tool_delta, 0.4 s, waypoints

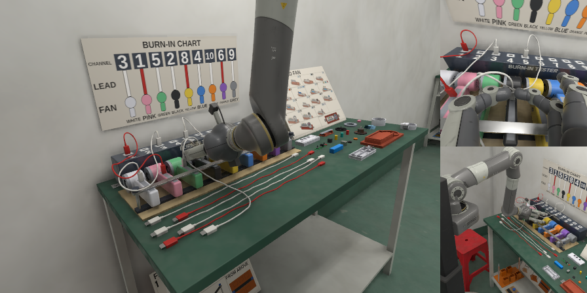R -73 251 711, -56 37 74, 79 -5 62, 4, tips 0 -17 159, 30 95 176, 0 11 161, -30 95 176. Base. Camera 341, -2 33 94, 100 7 0

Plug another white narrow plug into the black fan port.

R498502502499472500496t500512493i500500500m500483490r500499500 B500500500
